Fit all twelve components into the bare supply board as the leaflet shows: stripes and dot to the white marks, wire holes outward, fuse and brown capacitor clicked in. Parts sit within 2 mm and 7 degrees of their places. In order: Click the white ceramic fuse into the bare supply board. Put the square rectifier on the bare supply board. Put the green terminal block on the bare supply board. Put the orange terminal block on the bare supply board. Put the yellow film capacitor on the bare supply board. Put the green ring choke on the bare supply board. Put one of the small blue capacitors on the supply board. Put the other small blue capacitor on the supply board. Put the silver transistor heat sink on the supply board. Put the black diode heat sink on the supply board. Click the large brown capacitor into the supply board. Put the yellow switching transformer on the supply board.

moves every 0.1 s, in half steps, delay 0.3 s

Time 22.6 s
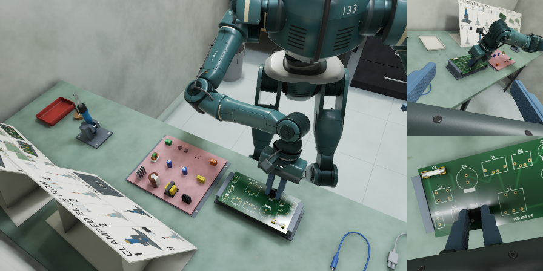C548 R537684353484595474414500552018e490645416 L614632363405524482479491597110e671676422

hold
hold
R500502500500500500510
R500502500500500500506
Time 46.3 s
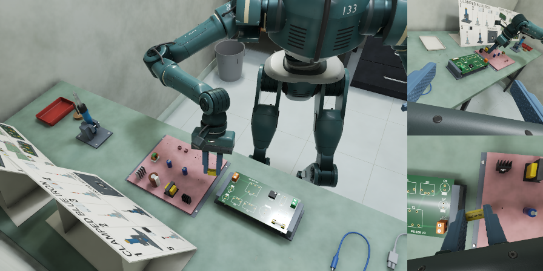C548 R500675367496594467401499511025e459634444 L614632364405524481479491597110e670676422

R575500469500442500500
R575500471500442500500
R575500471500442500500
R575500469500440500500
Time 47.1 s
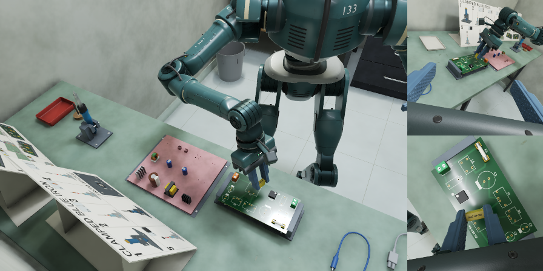C548 R535673353525594478434500425025e475635423 L614632363405525481479491597110e670676422

R519522492
R506522497
R502518500498500500500
R500512500
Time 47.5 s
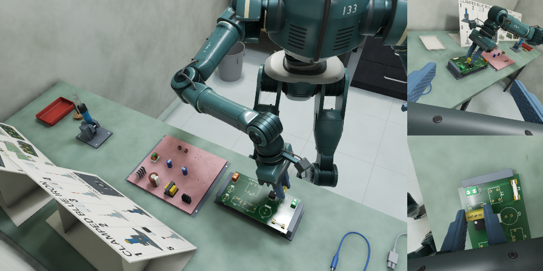C548 R544676350528594483448500415025e483637417 L615632363405525481479491597110e671676422

R498510500500500500500
hold
hold
hold
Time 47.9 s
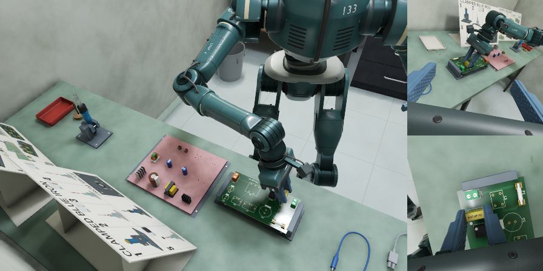C548 R545679349528594482448499415025e483638417 L614632363405524481479491597110e670676422

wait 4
R500504500
R502508500
R502510500
R500508500
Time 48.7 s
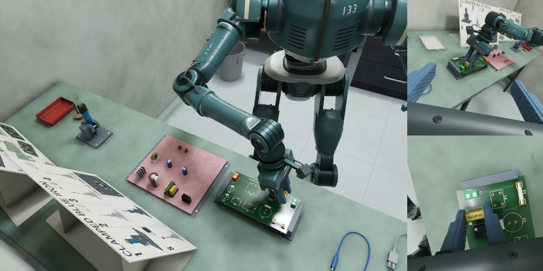C548 R544680349528594482448500415025e483638417 L614632363405524482479491597110e670676422

R500506500
R500506500
R500506500
R500506500
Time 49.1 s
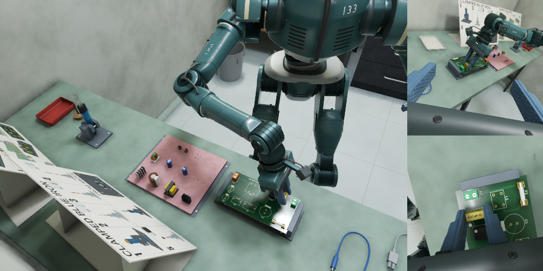C548 R545682349528594482448500415025e483639418 L614632363405524481479491597110e670676422

hold
hold
R500502500500500500510
R500502500500500500506
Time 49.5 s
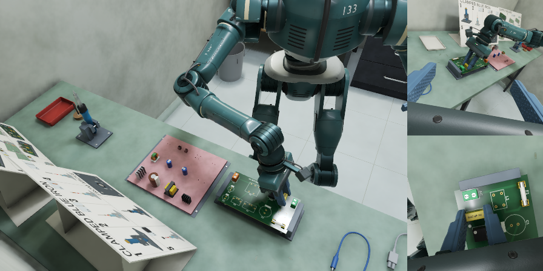C548 R545683349528594482448500415025e483639418 L614632364405524481479491597110e670676422

hold
hold
R498488502
R496466502
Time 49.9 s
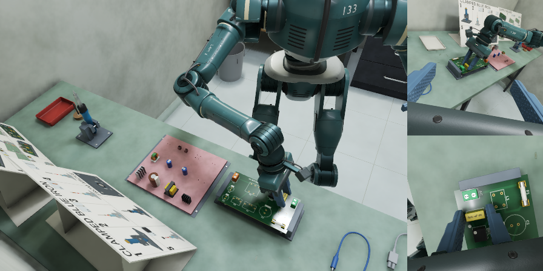C548 R545683349528594482448499415031e483639418 L614632363405524482479491597110e670676422

R475458511
R439470529
R412486542502500500506
R407494547
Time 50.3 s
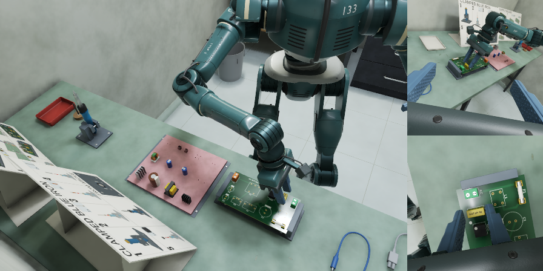C548 R542677350528594482448499415031e481637419 L615632363405524481479491597110e670676422

R407500547
R405500547500500498500
R407502545
R405500545
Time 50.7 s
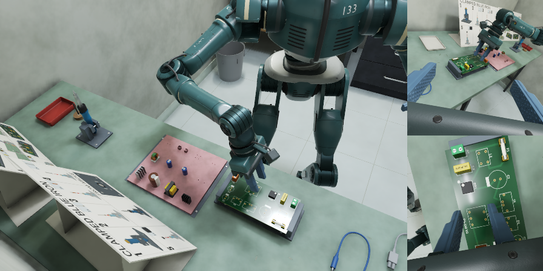C548 R522675360528594482448500415037e466635432 L615632363405524482479491597110e670676422

R405500547
R407500547
R405502547
R405500545
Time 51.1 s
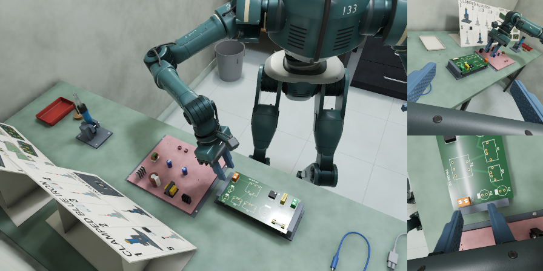C548 R501675370529594482448499415037e456632449 L614632363405524482479491597110e670676422

R405500545
R407500547
R407502547
R405502547500500498500
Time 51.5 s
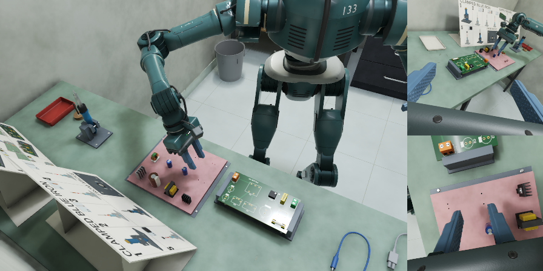C548 R480675380529594481448499415037e451627464 L614632363405524482479491597110e670676422

R411504545
R422510537
R439518529
R458524521
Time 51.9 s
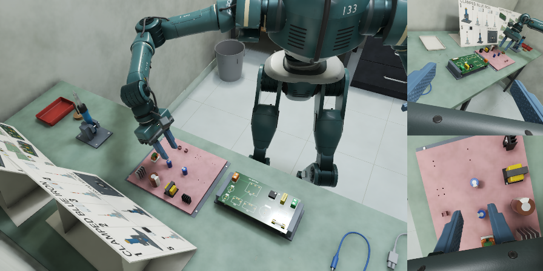C548 R457676391530593481448499415037e449622475 L614632364405524482479491597110e670676422

R477524513
R489520505
R496516502
R500510500
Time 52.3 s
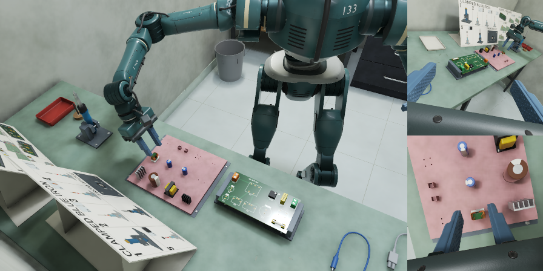C548 R449680395530594481448499415037e449621478 L614632363405524481479491597110e670676422

R500506500
hold
hold
hold
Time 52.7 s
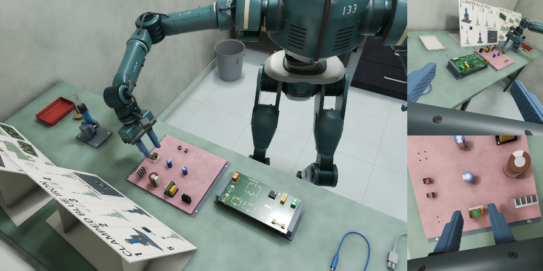C548 R449683395530594481448499415037e449621478 L614632363405524481479491597110e670676422

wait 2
R500514500502498500500
R500526500
R500530500500496500500
R500524502
R500516502
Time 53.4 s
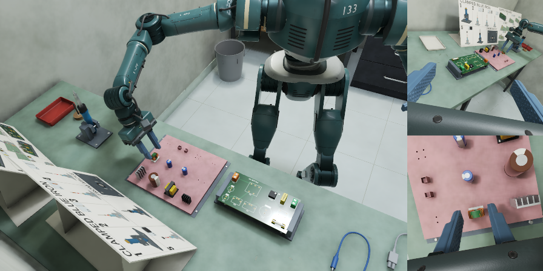C548 R449686395530594482448500414037e449623477 L614632363405524481479491597110e670676422

R500510500
hold
hold
R500500500500500500463
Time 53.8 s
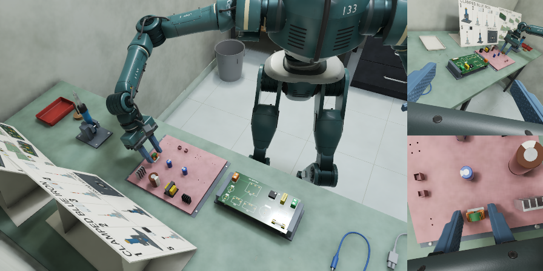C548 R449690395530594482450500414037e449624477 L614632363405524481479491597110e670676422

hold
hold
hold
hold
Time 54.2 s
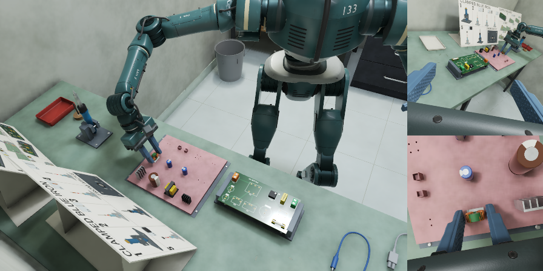C548 R449690395530594482450500414024e449624477 L614632363405524481479491597110e670676422

hold
R500490500
R502478500
R509458493500504500500
R520444486500510500500
R541444473500522500500
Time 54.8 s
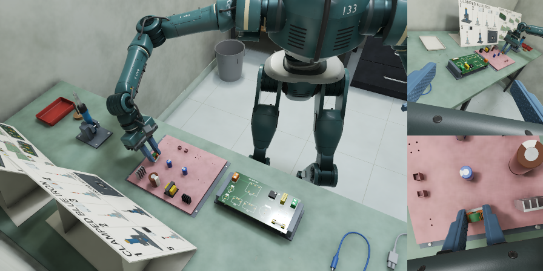C548 R449689395530594482450500414023e449623477 L614632363405524482479491597110e670676422

R562450461500534500500
R577464453500540500500
R581476448498544500500e501506472
R583486448498544500500
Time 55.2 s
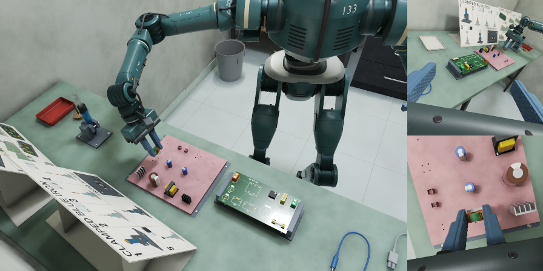C548 R456677391528594479439500421023e449621477 L614632364405524481479491597110e670676422

R583490448498544500500
R585496448500546500500
R585498448500546500500
R585500448498544500500
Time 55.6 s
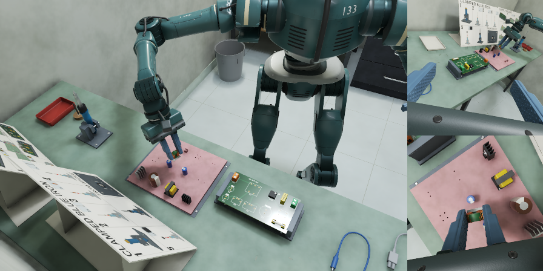C548 R474672380519594471417499444023e450624468 L614632363405524481479491597110e671676422

R585498448498544498500
R583500448498546498500
R583500448500546500500
R585500448500546500500e557514403
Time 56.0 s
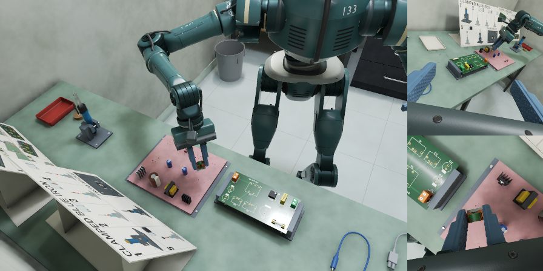C548 R493672369508594466403499475023e455631451 L614632363405525481479491597110e671676422

R585498448498544500500
R583498448498544500500
R583500448498544500500
R585500448498544500500
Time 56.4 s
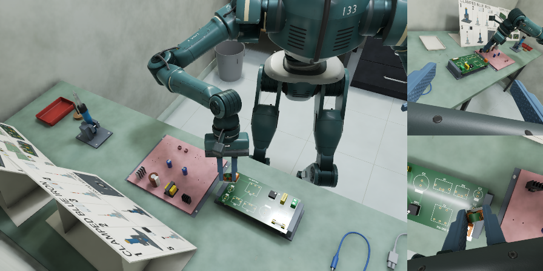C548 R511672357497594465400500509023e468635430 L614632363405525481479491597110e671676422

R583500448498540500500
R575504455500530500500
R562510463500518500500
R538520478
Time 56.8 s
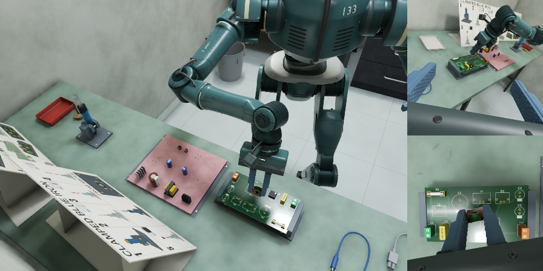C548 R530672346485594468409500542023e488636413 L614632363405525481479491597110e671676422

R515528490
R502528498
R500520500
R500512500
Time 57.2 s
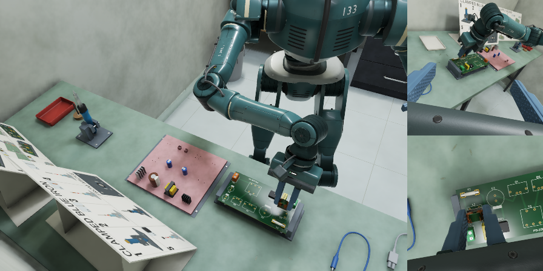C548 R541675339481594470415500552023e499636408 L615632363405525481479491597110e671676422

R498508500
hold
R500502500
hold
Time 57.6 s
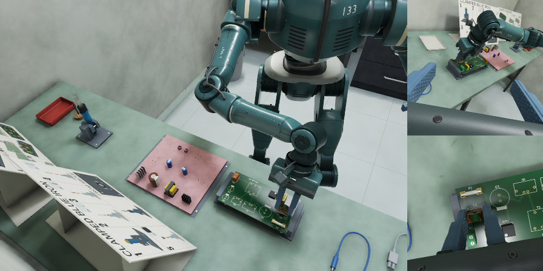C548 R541679339482594470414500552023e499638408 L614632363405524481479491597110e671676422

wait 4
R500504500
R500510502
R500510502
R500508500
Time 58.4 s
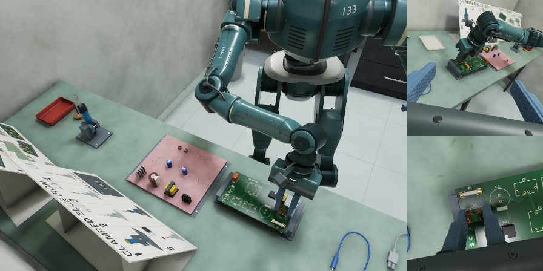C548 R541680339482594470414500552023e499638408 L614632363405524482479491597110e671676422

R500506500
R500510500
R500512500
R500514500
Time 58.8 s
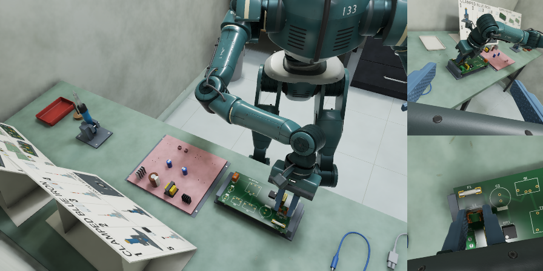C548 R541681339482594470414500552023e499639409 L614632364405524481479491597110e671676422

R500516500
hold
hold
R502506500
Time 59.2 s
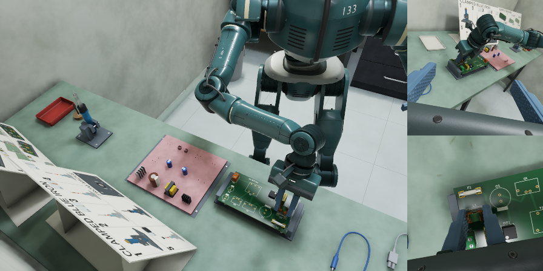C548 R541681339482593469414500552023e499639409 L614632364405524481479491597110e671676422

hold
R500498500
R500492500
R500488500
R500488500
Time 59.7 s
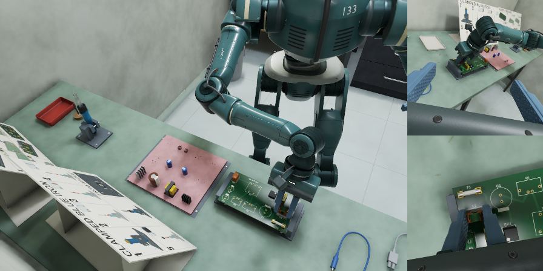C548 R541683339482594470414500552023e499639409 L614632363405524482479491597110e671676422

R500492500
R500496500
hold
hold
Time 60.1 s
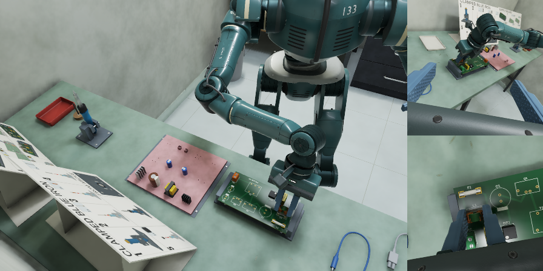C548 R541681339482594470414500552023e499638408 L614632363405524481479491597110e671676422

hold
R500504500
R500508500
R500508500
R500508500
R500508500
